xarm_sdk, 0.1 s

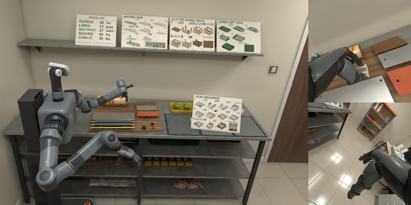R 489 -304 187, 0 0 -100, 100 -1 0, 96, tips 17 -13 122, 29 106 123, 6 107 125, -18 107 121. L 468 623 167, 26 0 -97, 18 -98 5, 9, tips 15 -28 123, 25 -62 125, 6 -45 63, -13 -42 57. Base. Camera 493 -1433 1131, 10 90 -43, 99 -8 6
right.set_servo_cartesian([489.0, -303.8, 186.8, -179.9, 0.2, 89.5])
right.set_gripper_position(850)
right.move_thumb(16.8, -12.7, 121.9)
right.move_index(29.1, 106.0, 123.5)
right.move_middle(5.6, 107.0, 124.6)
right.move_ring(-18.0, 106.8, 121.1)
left.set_servo_cartesian([468.2, 623.1, 166.6, 177.0, -14.6, 11.2])
left.set_gripper_position(81)
left.move_thumb(15.2, -27.9, 123.2)
left.move_index(24.9, -62.1, 124.6)
left.move_middle(5.6, -45.1, 63.5)
left.move_ring(-13.5, -42.0, 56.7)
base.move(0.0, 0.0, 0.0)

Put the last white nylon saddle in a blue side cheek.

right.set_servo_cartesian([489.1, -304.2, 186.7, -179.9, 0.3, 89.5])
left.set_servo_cartesian([414.7, 653.4, 166.2, 177.1, -14.3, 11.3])
left.set_gripper_position(0)
left.move_thumb(24.2, -61.4, 109.9)
left.move_index(22.4, -32.0, 108.9)
left.move_middle(5.6, -44.6, 63.7)
left.move_ring(-13.4, -42.1, 56.6)
